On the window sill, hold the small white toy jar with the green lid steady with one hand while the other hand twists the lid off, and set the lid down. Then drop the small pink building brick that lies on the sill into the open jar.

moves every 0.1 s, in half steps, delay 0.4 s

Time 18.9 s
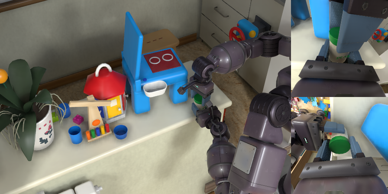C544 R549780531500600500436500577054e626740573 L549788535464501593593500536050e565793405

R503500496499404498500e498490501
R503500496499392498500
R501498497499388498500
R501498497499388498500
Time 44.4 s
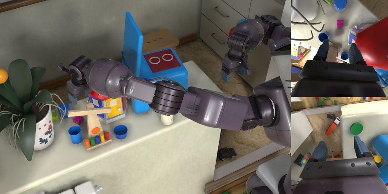C544 R587766552500600500414500449075e638748617 L426754515477596519564500577057e509703460

hold
L500500500
Le505490509
Le510478519
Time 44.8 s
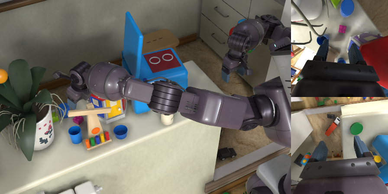C544 R586766552500600500414500449075e638748617 L423758515473595518555500583057e508704461

Le512472527
L500498500e512474527
Le512476530
Le513476532
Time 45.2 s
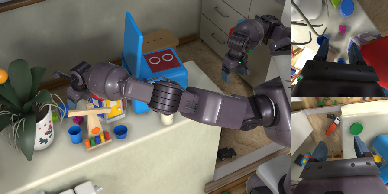C544 R586767552500600500414500449075e638748617 L423758515473595518555500583057e509702463

Le514476534
L500498500e514478534
Le512482535
Le512484535
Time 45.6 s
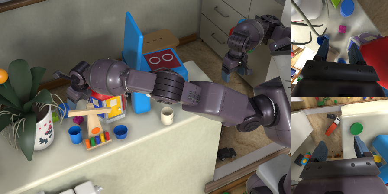C544 R586766552500600500414500449075e638748617 L423758515473595518555500583057e512697469

Le512486535
Le513486536
L502498499e510488535
Le509490534
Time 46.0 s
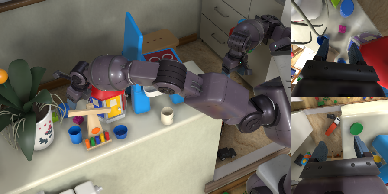C544 R587767552500600500414500449075e638748617 L423758515473595518555500583057e514693476

L500500500
hold
hold
hold
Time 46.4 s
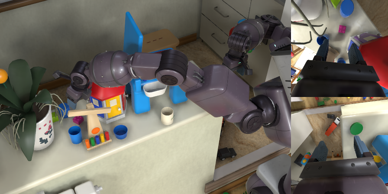C544 R587766552500600500414500449075e638748617 L423758515473595518555500584057e516690484

hold
L501506502
L500516504501502502500e500502516
L500530504e500504530
L497540504e497508536
L498542501501500502500e493510533
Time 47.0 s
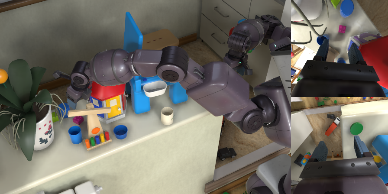C544 R587766552500600500414500449075e638748617 L423758515473595518555500584057e516690485

L498536496e497508529
L499524498501498502500e498506522
L498510501e499504512
hold
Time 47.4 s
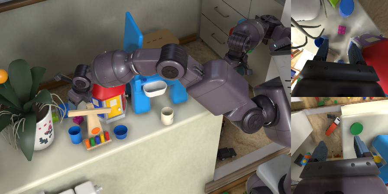C544 R586766552500600500414500449075e638748617 L423765516473594518556500583057e515692491

hold
hold
L500512500
L500526500500500500494e491508487
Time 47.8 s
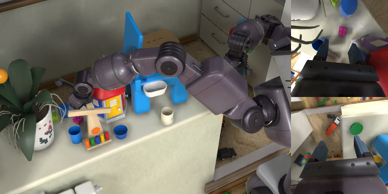C544 R587767552500600500414500449075e638748618 L423769516471594519555500584057e515693494

L499542498e484514479
L498548501500502500491e480520479
L498552501
L497552504
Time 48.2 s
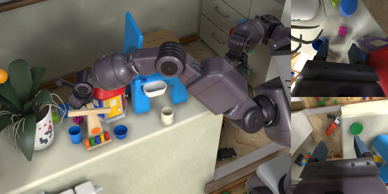C544 R587766552500600500414500449075e638748617 L423771516471594519555500584057e514693493

L497546504
L496540505
L496534505
L493532508500500500505
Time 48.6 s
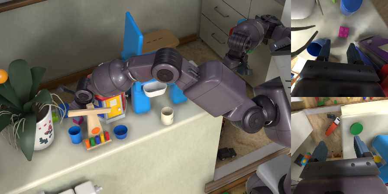C544 R587766552500600500414500449075e638748617 L423781516472594519555500583048e510698490

L492522515
L493512520500500500507
L495506516
L495504512
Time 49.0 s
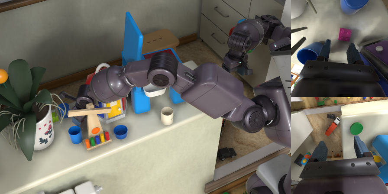C544 R587766552500600500414500449075e638748617 L422789517472594519555500583048e507703491

hold
hold
hold
hold
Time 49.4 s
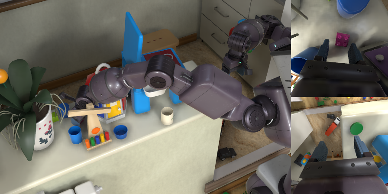C544 R587766552500600500414500449075e638748617 L420792520472594519555500583055e506705493

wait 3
L496502502
L493504504497500499503
L486508508494500497500
L482510509491500496504
L481510510490500494500
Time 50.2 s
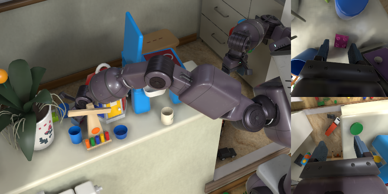C544 R587766552500600500414500449075e638748617 L420792521472594519555500583055e506706493

L481510510490500494500
L483508507492500498500
L488506504495500498500
L496504502
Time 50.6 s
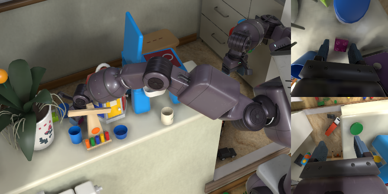C544 R587766552500600500414500449075e638748617 L417794522474596514556503583059e503711497

hold
hold
L500502500500500500460
L500502500500500500460
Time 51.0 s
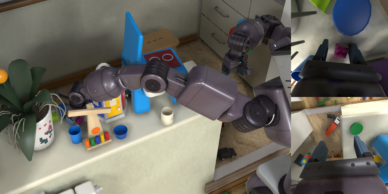C544 R587766551500600500414500449075e638748617 L414795524476597509556506583059e502716500

L500502500500500500460
hold
L500502500500500500460
L499502498500500500460
L499502498499500498490
L499502498499500498490
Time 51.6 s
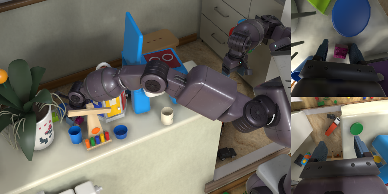C544 R587766552500600500414500449075e638748617 L414795524476597509556506583049e502716500

L500502500500500500490
hold
hold
hold
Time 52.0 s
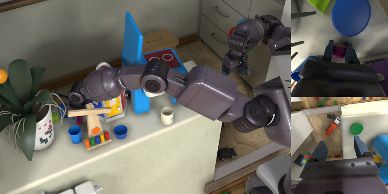C544 R587766552500600500414500449075e638748617 L414795524477597509556506583034e502717500

hold
L504498498503500501500
L509496495505500502500
L518490491509500504500
L524484485510500506500
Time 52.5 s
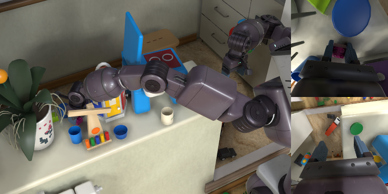C544 R587766552500600500414500449075e638748617 L414795524476597509556506583034e502716500

L525482480510498506500
L522482477509498504500
L516476475
L511464478
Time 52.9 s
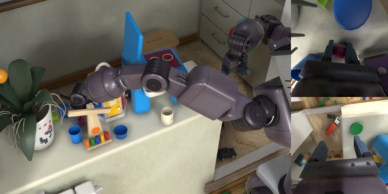C544 R587766552500600500414500449075e638748617 L417793522474595515556503583034e504709495

L507448487
L504438495
L504434498
L502432499e521472489
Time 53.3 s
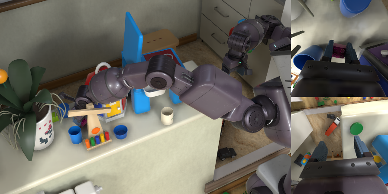C544 R586766552500600500414500449075e638748617 L421788517472594519555500584034e508702490

L502430499e515476474
L501430497e513480466
L503434496e512484467
L502442499500500500500e511488469
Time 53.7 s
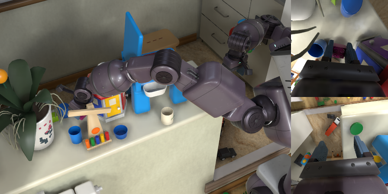C544 R587766552500600500414500449075e638748617 L422774516472594518555500584034e512695489

L500456500e506494477
L500468500e503496485
L502486499
hold
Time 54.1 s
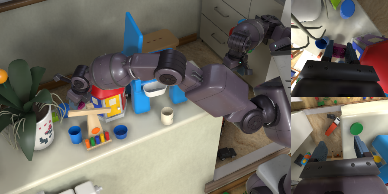C544 R587767552500600500414500449075e638748617 L422760516472594518555500583034e515692482

hold
hold
L504490500504506503500
L510480497506514506500e511490469
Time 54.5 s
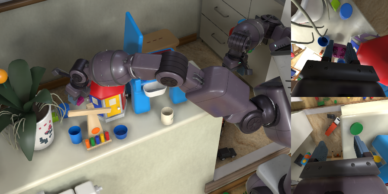C544 R587766552500600500414500449075e638748617 L422755516472594518555500583034e515691480

L520468494509522509500e517486448
L526460493510528510500e522486436
L534454491515536510500
L541454492517544511500
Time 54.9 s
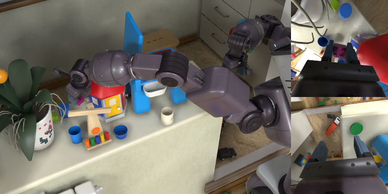C544 R586766552500600500414500449075e638748617 L423754515470593522559500581034e516690477

L548460492521548509500
L554472494523552506500
L556482495524554503500
L557488496526554502500
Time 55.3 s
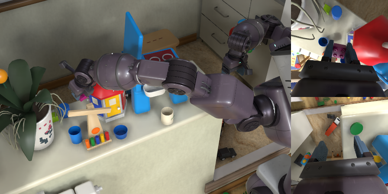C544 R587766552500600500414500449075e638748617 L430744514471587539578498563034e522688462

L559488496525554500500
L561488495525554500500
L562490494525554500500
L562490494525554500500
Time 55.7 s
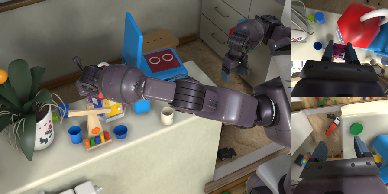C544 R587766552500600500414500449075e638748617 L442739513487577562596494529034e525693445

L561490492527554499500
L563492491527552499500
L565500490528548496500
L571512489528540494500
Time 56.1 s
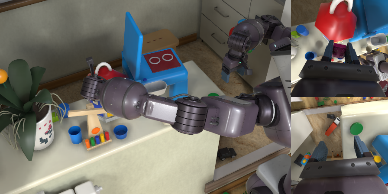C544 R587766552500600500414500449075e638748617 L455737511513564576599494489034e525702434

L575526487530532488500
L578540485533522482500e520524465
L572542486529516482500e521520471
L556536490522510486500e516498487
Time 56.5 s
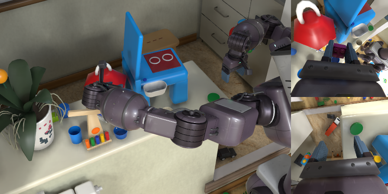C544 R587766552500600500414500449075e638748617 L469737509540547579589499455034e525710428

L541528492517508489500e512460514
L536526492514504488500e507442530
L538528491514504488500e504454529
L548540492518502488500e502478517
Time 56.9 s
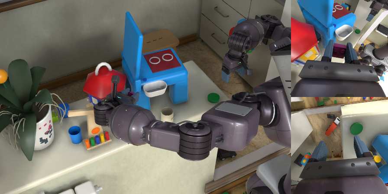C544 R587766552500600500414500449075e638748617 L484744507554525580583500444034e529713423

L556554490520500487500e501498502
L554558491517496489500e501508493
L547558495512492493500
L539554497507490496500
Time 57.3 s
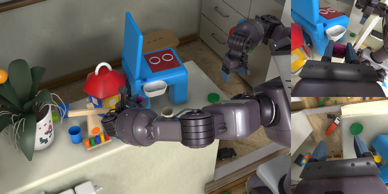C544 R587767552500600500414500449075e638748617 L492751505558510581582500442034e530704428

L531546499505490497500
L521532498504492498500e496502502
L512522498502494499500e493496508
L504512500
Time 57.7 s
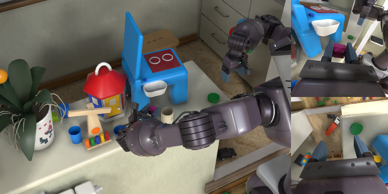C544 R587766552500600500414500449075e638748617 L502763504553498585585500447034e530706426

hold
L500500500
hold
hold
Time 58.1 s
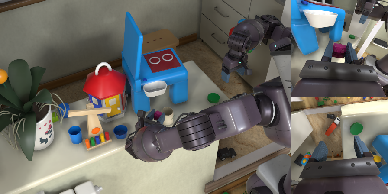C544 R587766552500600500414500449075e638748617 L506768504549496587587501451034e529707426

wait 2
L504500507502498499500
L509502516505496497500
L514504526509494495500
L518506533511494494500
L522506536511492494500
L523506538512492493500
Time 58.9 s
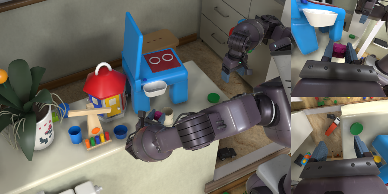C544 R587766552500600500414500449075e638748617 L506768505549495587587501451034e529707426

L523506538512492493500
L522506536512492493500
L519508531511492494500
L515510524507494496500
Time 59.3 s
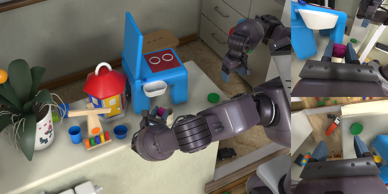C544 R587766552500600500414500449075e638748617 L510769511544487589590501456034e526711426

L508514514
L503516505502500499500
L500514500
L500510500500500500516
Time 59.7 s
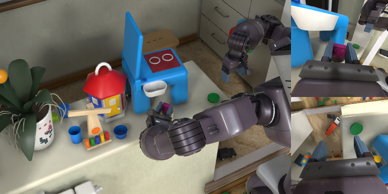C544 R587766552500600500414500449075e638748617 L514771519538477590592500461034e522715428

hold
hold
hold
hold
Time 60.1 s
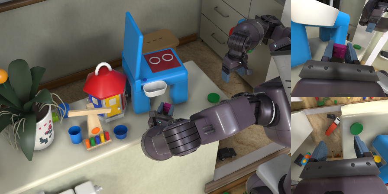C544 R586766552500600500414500449075e638748617 L515774520537476590592499462034e519717429

hold
hold
hold
L497498495
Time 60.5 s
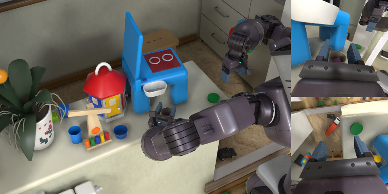C544 R587766552500600500414500449075e638748617 L515774520537476590592499462050e519717429

L493494488500500500504
L488486473
L484480461498502501513
L479474443496504502500
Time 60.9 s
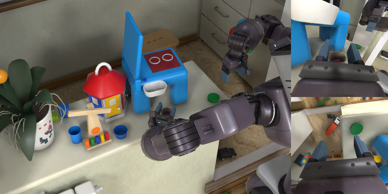C544 R587766552500600500414500449075e638748617 L515774520537476590592499462050e520717429

L475472432496506502509e533464489
L471472429496508502500e523454508
L473476437496508502504e515460515
L483484455496506502500e512476509
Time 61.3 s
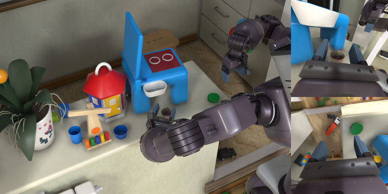C544 R587766552500600500414500449075e638748617 L512771513538477590592500461063e525713426

L488488470
L494492485
hold
hold
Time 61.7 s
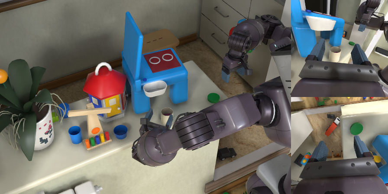C544 R587767552500600500414500449075e638748617 L507766499543481588590500456076e529705428

hold
hold
hold
hold
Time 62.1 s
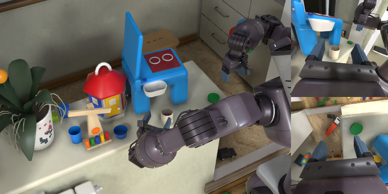C544 R587766552500600500414500449075e638748617 L506764496543481588590500456076e530704427

hold
hold
hold
hold
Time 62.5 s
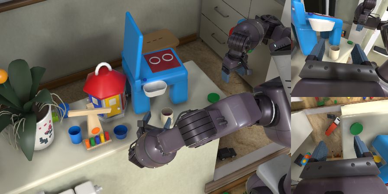C544 R587766552500600500414500449075e638748617 L506764497543481588590500456076e530704427

hold
hold
hold
hold
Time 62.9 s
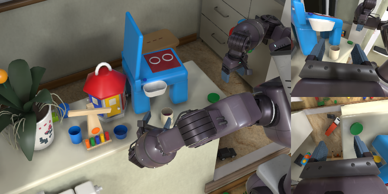C544 R587766552500600500414500449075e638748617 L506764497543481588590500456076e530704427

done
